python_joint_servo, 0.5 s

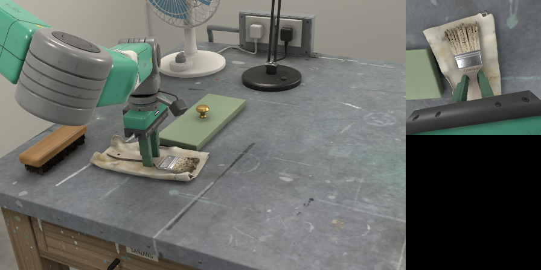R joints 24 81 -117 133 64 -77 -73, 228 206 15, 0 0 -100, 12 -99 0, 24. Torso joints 232. Base. Camera 769 -566 563, -42 78 -47, 89 45 -5
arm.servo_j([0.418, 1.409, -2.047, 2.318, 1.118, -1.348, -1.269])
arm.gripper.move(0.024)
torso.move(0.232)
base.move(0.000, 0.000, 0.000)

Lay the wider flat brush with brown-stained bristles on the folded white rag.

arm.servo_j([0.418, 1.408, -2.049, 2.317, 1.116, -1.347, -1.269])
arm.gripper.move(0.044)
